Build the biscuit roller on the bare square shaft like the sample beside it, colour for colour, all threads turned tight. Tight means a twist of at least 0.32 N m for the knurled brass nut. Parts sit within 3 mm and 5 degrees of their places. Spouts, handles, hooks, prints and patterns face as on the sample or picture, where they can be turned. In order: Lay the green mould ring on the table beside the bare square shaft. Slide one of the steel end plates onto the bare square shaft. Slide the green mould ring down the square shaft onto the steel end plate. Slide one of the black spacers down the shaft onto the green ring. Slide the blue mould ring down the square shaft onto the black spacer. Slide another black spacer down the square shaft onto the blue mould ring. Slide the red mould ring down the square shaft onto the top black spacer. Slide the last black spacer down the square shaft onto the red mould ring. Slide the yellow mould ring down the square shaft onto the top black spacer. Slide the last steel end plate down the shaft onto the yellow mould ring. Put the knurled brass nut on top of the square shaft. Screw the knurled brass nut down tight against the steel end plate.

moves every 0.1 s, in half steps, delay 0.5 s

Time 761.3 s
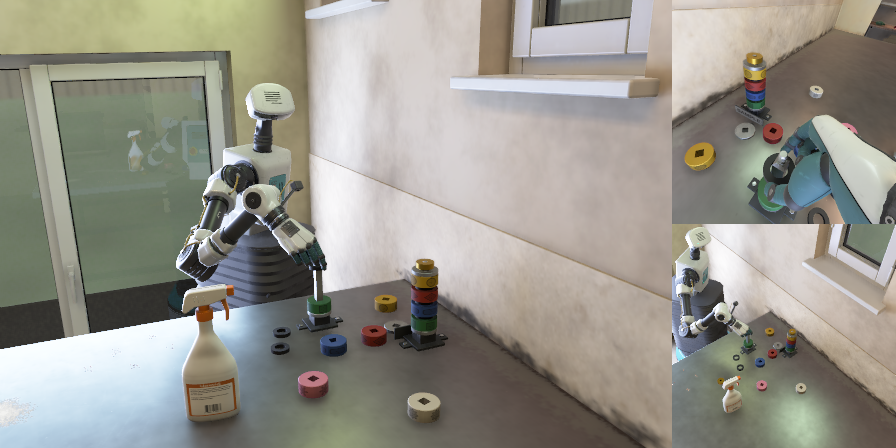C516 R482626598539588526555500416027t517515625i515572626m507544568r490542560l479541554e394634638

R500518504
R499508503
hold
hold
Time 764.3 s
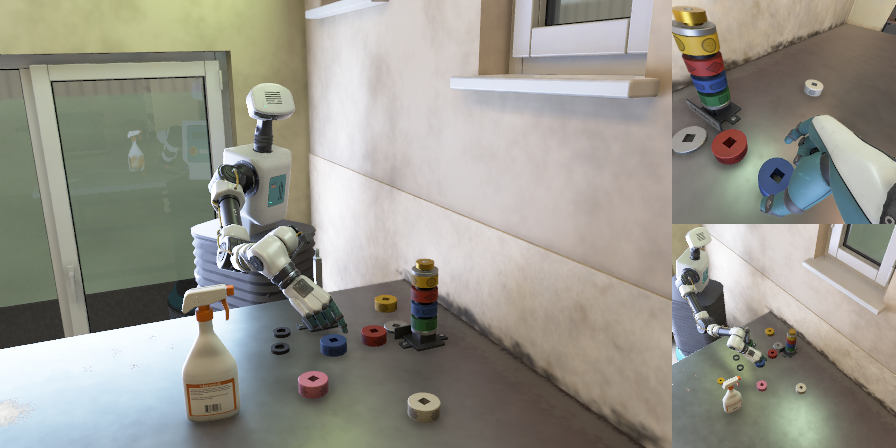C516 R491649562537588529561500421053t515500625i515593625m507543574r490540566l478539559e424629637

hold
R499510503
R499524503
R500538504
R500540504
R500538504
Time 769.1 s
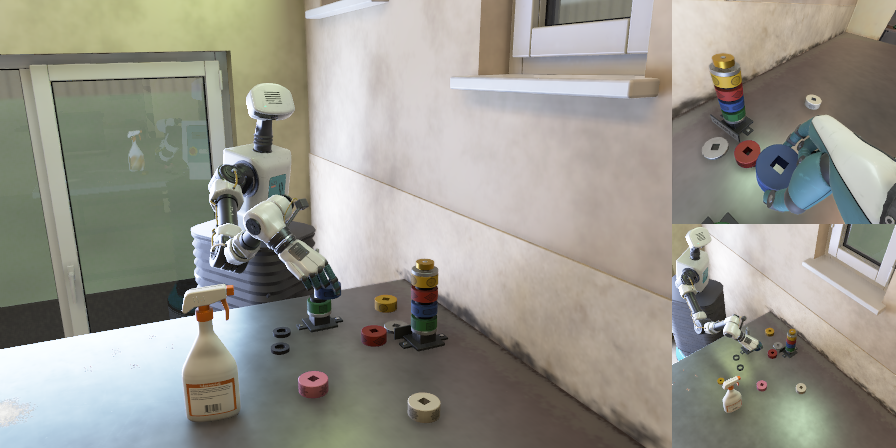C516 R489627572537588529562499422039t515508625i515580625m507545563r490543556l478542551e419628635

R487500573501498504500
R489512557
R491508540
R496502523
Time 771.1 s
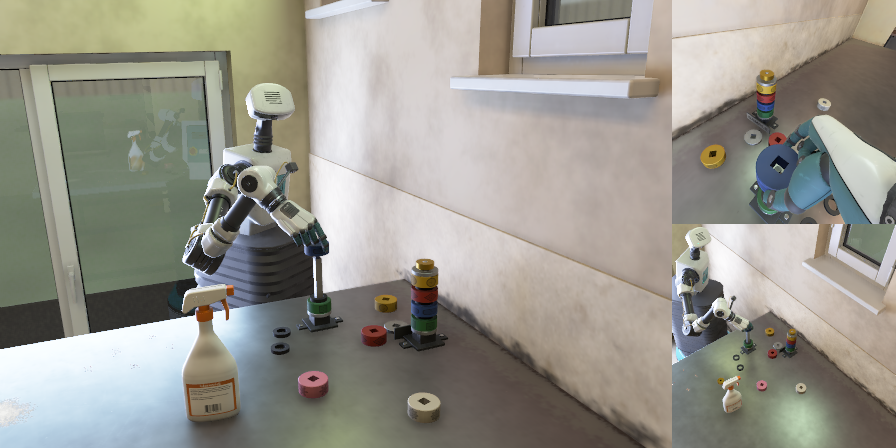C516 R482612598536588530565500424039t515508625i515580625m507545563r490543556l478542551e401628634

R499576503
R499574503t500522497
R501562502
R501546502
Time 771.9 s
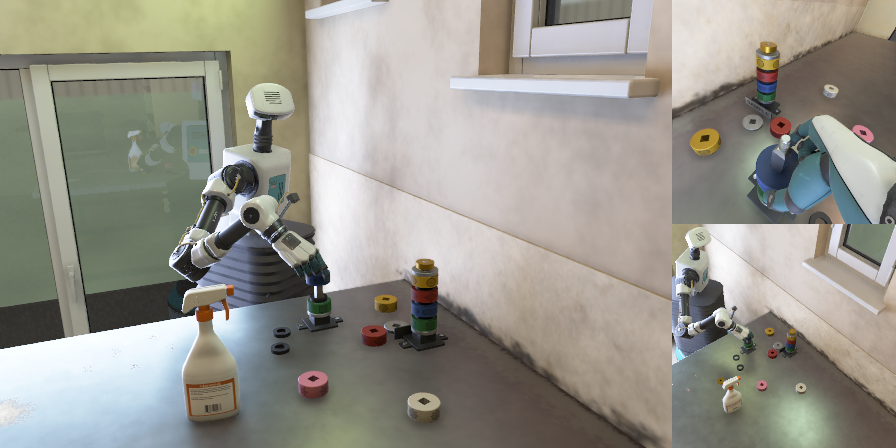C516 R482634598536588531565500424039t514508625i515580625m507545563r490543556l478542551e390634639

hold
Rt502516499i502484498
Rt501505500i501494500
Rt500499500i500501500
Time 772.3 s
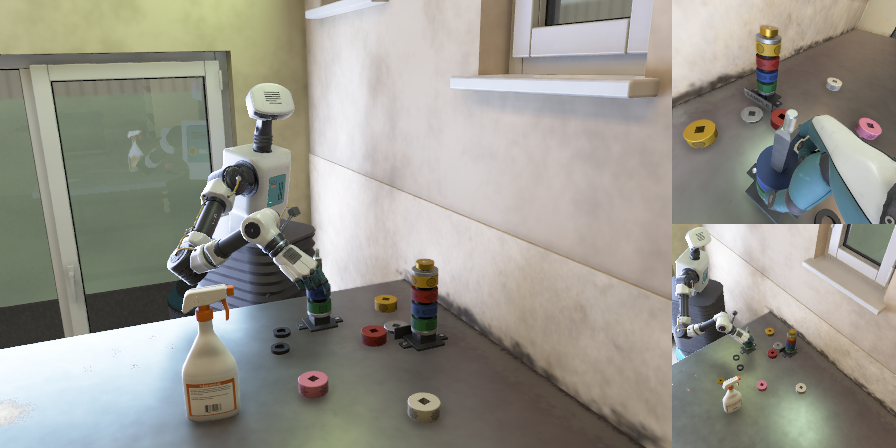C516 R482641598536588530565500424039t514508624i515580625m507545563r490543556l478542551e388637641

Rt499497500i499503500
Rt499496500i499505500
Rt500491500i500513500m500499505r500498504l500499504
Rt501494500i500510500m500498507r500499504l500499503
Rt502498500i501505499m500498508r500498507l501498506
R499494503m500500506l500499503
R492484496r500500504l500500503
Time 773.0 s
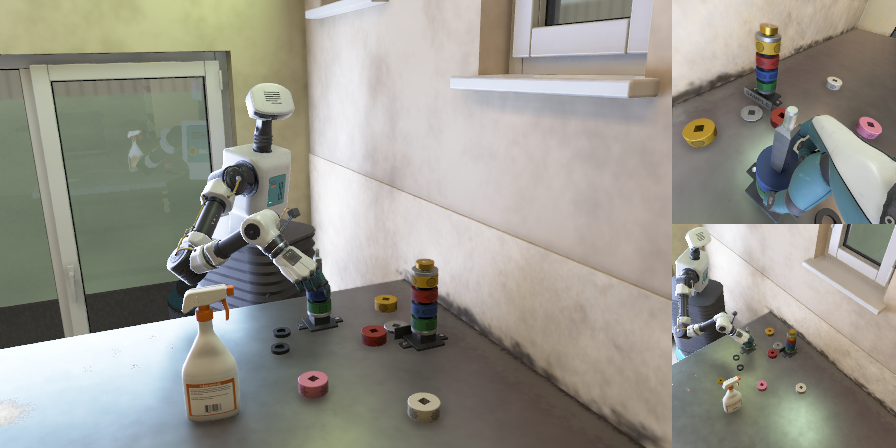C516 R482642598536588530565500424043t514506624i515582626m507545563r490543556l478542551e388637641

R482472487500498500500m500501502r500500502l500500502
R461476470498492501500r500500502
R443492457499482503500t500505500i500493500m500500501r500500502l501499502
R429520454501474502500
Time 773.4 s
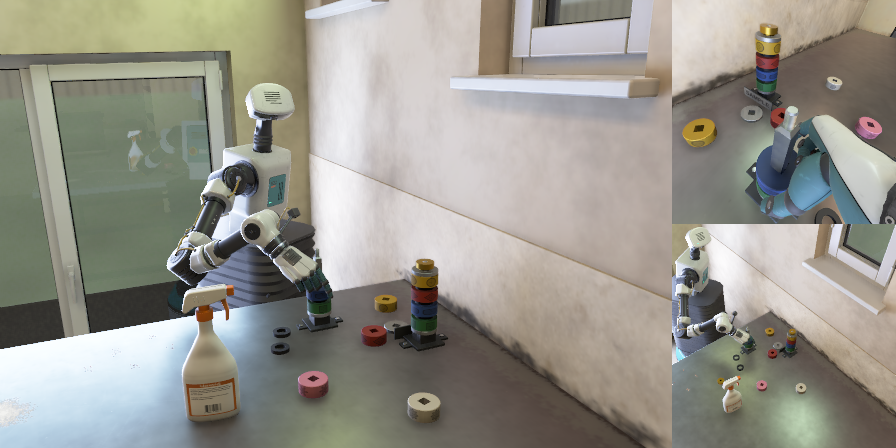C516 R482642598536588530565500424054t514499624i515593626m507543570r490541560l478540555e388637641

R423540460500468500500t500505500i500493500
R428552473500470500500t500505500
R441550484499478498500t500502500i500497500
R461544493500486500500t500508500i500491500m500500499r500500499l500500499
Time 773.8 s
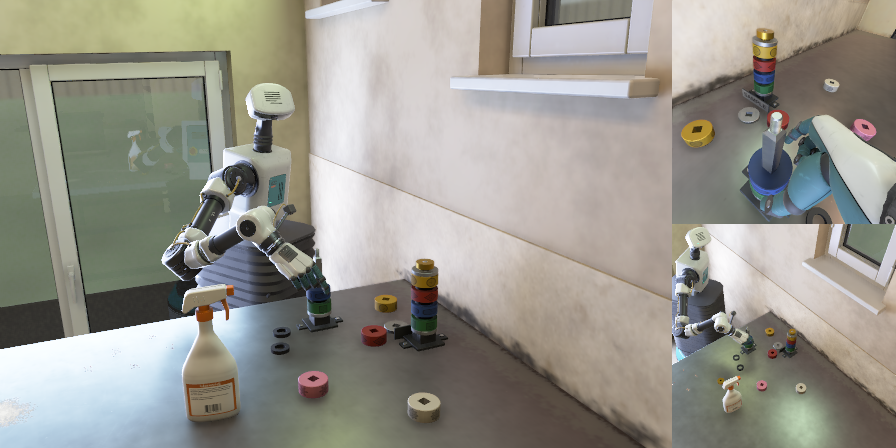C516 R478639595535588531567500426053t515500624i515593625m507544573r490540565l478540558e383631639

R478532498500494500500t500503500i500497500m499500500r500499500l500501500
R492516501t500501500i500503500m500500501
Rm500500501
hold
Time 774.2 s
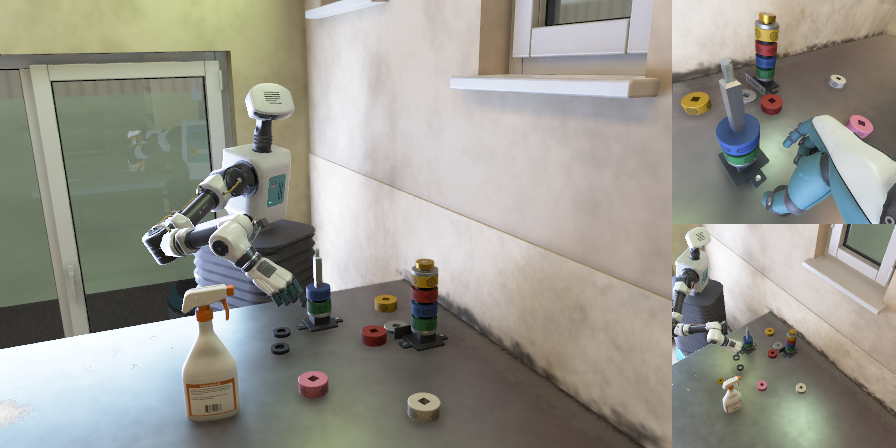C516 R463646586528589537580500440043t515506624i515585625m507544574r490541566l479539560e373618638

Rr500501500l500499500
hold
R499504503
R500516504
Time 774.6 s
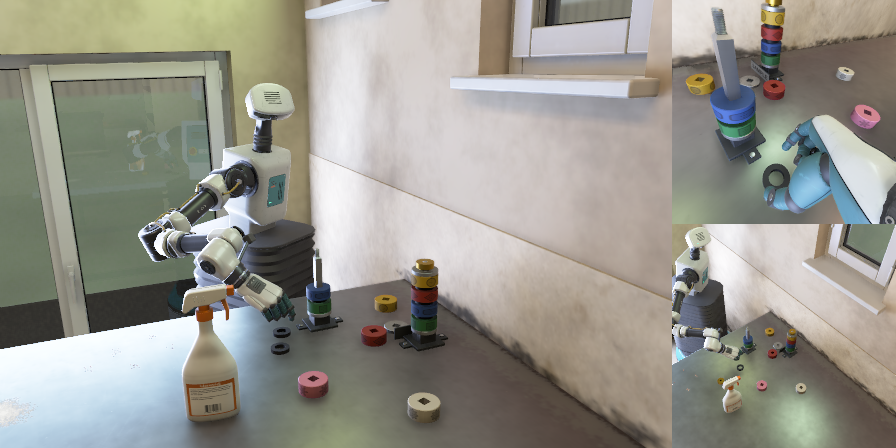C516 R458654585526588539584500445037t515511624i515581625m506544574r490540566l479539559e371617638

R500530504
R500540504
R499542503
R499534503
R500520504
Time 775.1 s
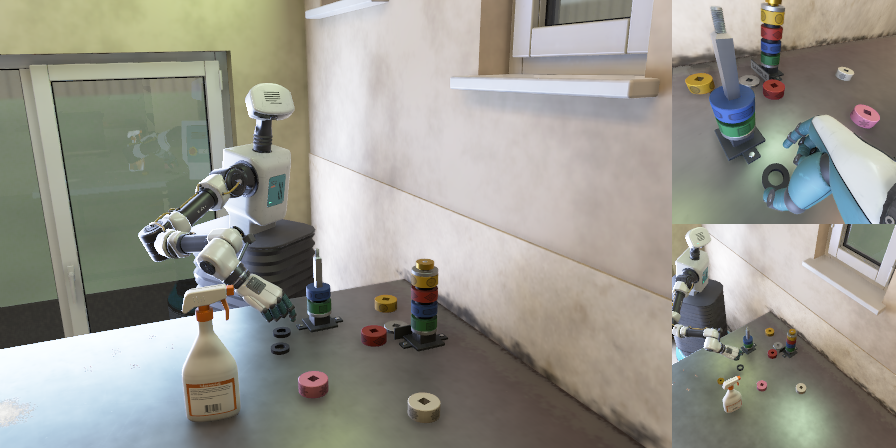C516 R458654585526588539584500445039t515510624i515584625m506544574r490540566l478539560e371618638

hold
Rt499505500i500494500
hold
R501502502i500494500
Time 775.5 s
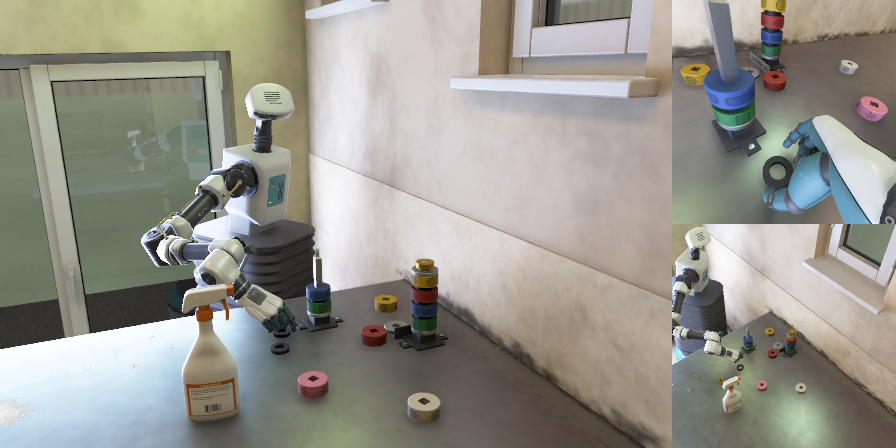C516 R458662585526588539584500445039t515510624i515584625m506544574r490540566l478539560e372622640

Ri500495500
hold
Rt498504500i499495500
Rt498500500
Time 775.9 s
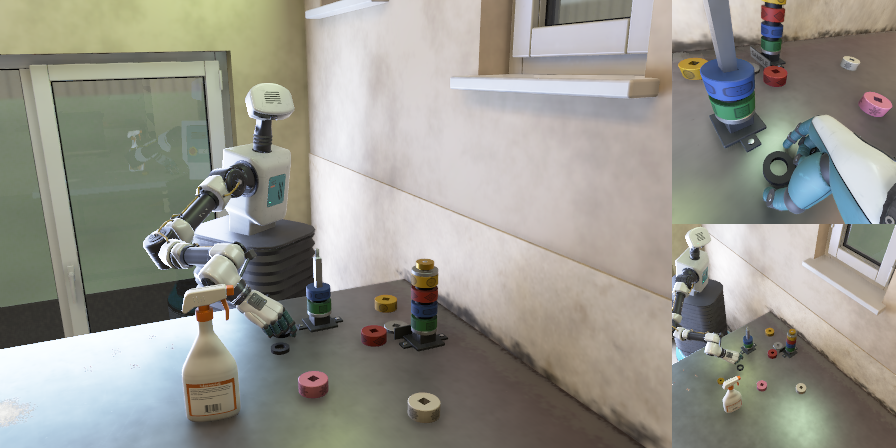C516 R458664585525588539584500445038t516510624i515583625m506544574r490540566l478539560e373624640

Ri499496500
Ri500495500
hold
Ri500495500
Ri500495500
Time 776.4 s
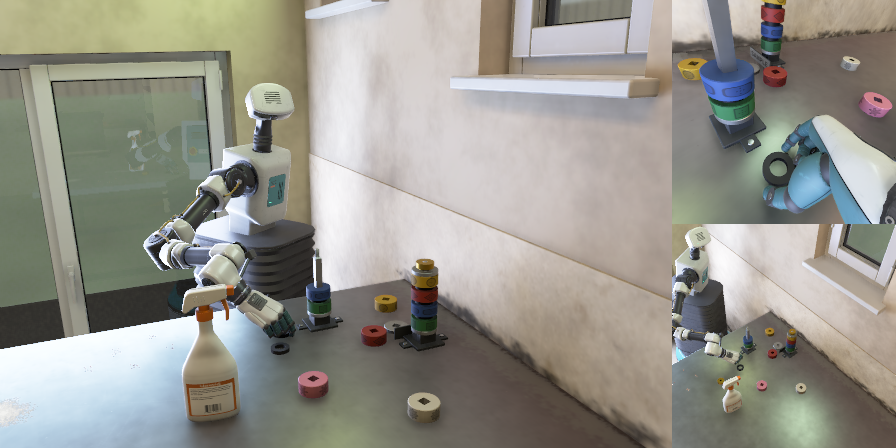C516 R458664585526588539584500445034t516511625i515576625m506544574r490540566l478539560e373625640

Ri500495500
Ri500494500
Ri500494500
Ri500494500
Ri500493500
Ri500492499
Ri500491499
Rt500503500i500495499
Rt499508500i500492498m500500499r500500499l501500499
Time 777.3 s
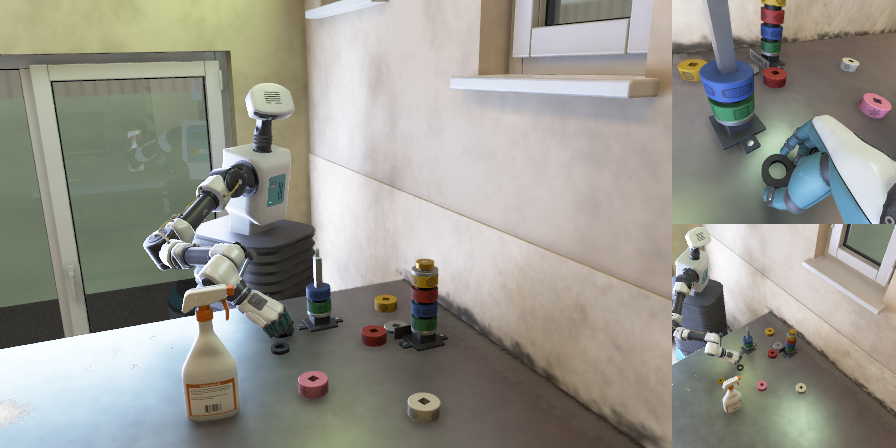C516 R458664585526588539583499445032t516510625i515571626m506544574r490540566l478539560e373624640

Rt500512499i501488497m500500497r500500497l501500497
Ri501489497
Ri501489497m500500497r500500497l501500497
Rm500500497r500500497l501501497
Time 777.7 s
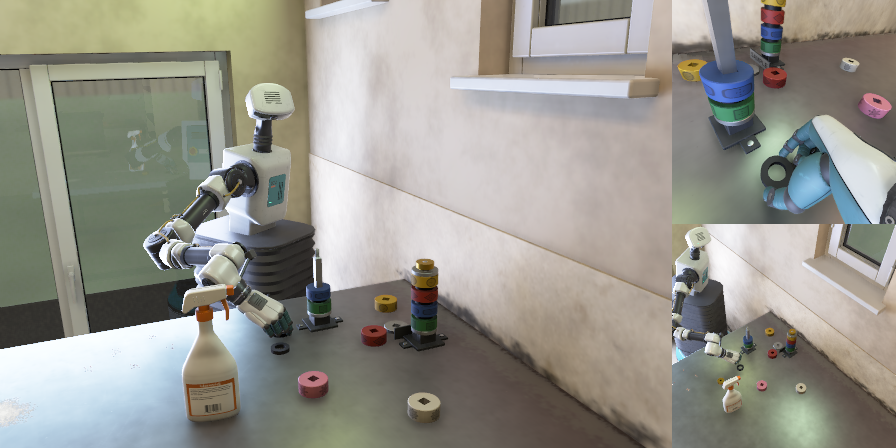C516 R458664585526588539583499445030t516510624i515567626m506544574r490540566l478539560e373624640

hold
Rm500500497r500500497l500500498
Rm500500497l500500498
R498494505t499511499m500500497r500500497l500500498
R498476505
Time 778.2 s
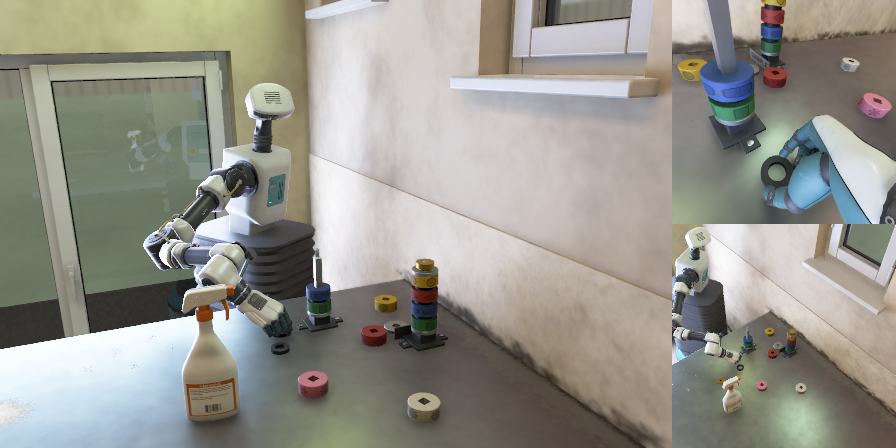C516 R458664585526588539583499445028t516512624i515566626m506544571r490540563l479539557e373624640

R501448504m500500497r499501498l500501499
R511420500500502500500t500508499i501492498
R520400501t501506500i501494499m500500499r499502500l500501500
R528388500500504500500m500500502r500501502l500500501
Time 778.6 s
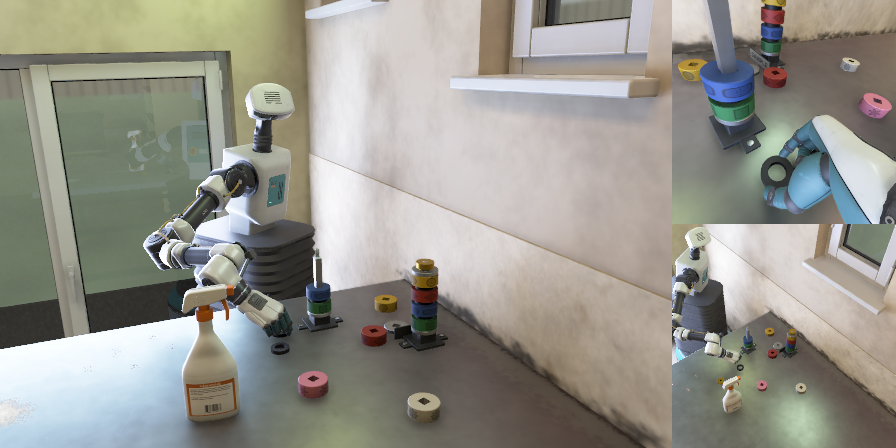C516 R458664585526588539584499445028t516512624i515566626m507544567r491540559l479540553e373624640

R533384503500504500500m500500503l500500502
R535382502500506500500m500500503r500500502
R534384505500506500500
R534384506500506500500
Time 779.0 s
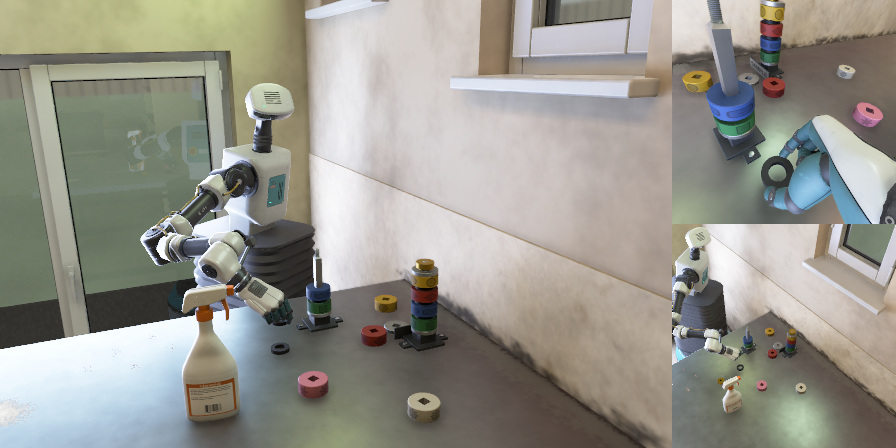C516 R459653584526588539583500444029t515511624i515566626m507544564r490541557l479540552e372620639

R536390512499506498500
R539402518
R534430523499504498500
R531466527500502500500
